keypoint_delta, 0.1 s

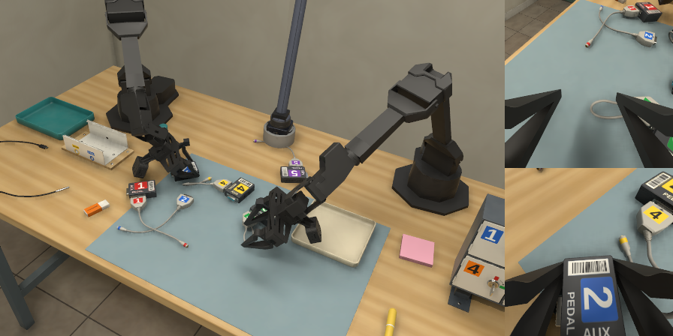R -136 816 1005, 59 79 20, 32 0 -95, 50. L 22 770 722, -67 74 6, 8 0 100, 66. Camera 828, 3 62 78, 100 -4 0

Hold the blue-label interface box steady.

R500500500503500490497500509 L500500500500500495500500504
